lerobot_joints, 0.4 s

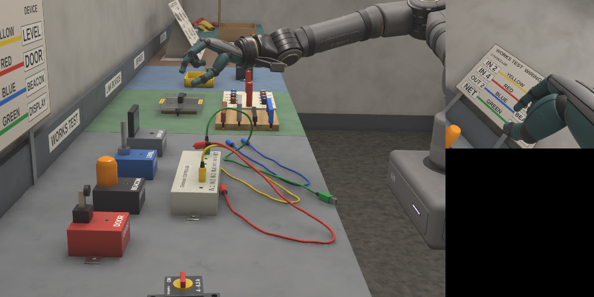R joints 93 69 82 111 62 14 -130, 569 -99 1091, 66 38 -65, 63 19 75, 11, tips 12 23 104, 13 56 105, 5 37 62. Torso joints 589. Base. Camera 474 1023 1290, 3 -96 -29, -100 -3 1
{"j1.pos": 92.6, "j2.pos": 68.6, "j3.pos": 82.0, "j4.pos": 110.8, "j5.pos": 62.5, "j6.pos": 14.5, "j7.pos": -129.9, "grip.pos": 14, "thumb_x.pos": 12.3, "thumb_y.pos": 22.7, "thumb_z.pos": 104.2, "index_x.pos": 12.8, "index_y.pos": 56.3, "index_z.pos": 105.4, "middle_x.pos": 5.2, "middle_y.pos": 36.8, "middle_z.pos": 62.5, "t1.pos": 589.2, "forward.pos": 0.0, "left.pos": 0.0, "turn_left.pos": 0.0}

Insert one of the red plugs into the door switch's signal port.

{"j1.pos": 87.1, "j2.pos": 40.4, "j3.pos": 76.2, "j4.pos": 105.8, "j5.pos": 42.7, "j6.pos": 32.1, "j7.pos": -106.5, "grip.pos": 14, "thumb_x.pos": 12.2, "thumb_y.pos": 22.7, "thumb_z.pos": 105.0, "index_x.pos": 13.1, "index_y.pos": 56.0, "index_z.pos": 105.4, "middle_x.pos": 5.1, "middle_y.pos": 36.8, "middle_z.pos": 62.0, "t1.pos": 588.3, "forward.pos": 0.0, "left.pos": 0.0, "turn_left.pos": 0.0}
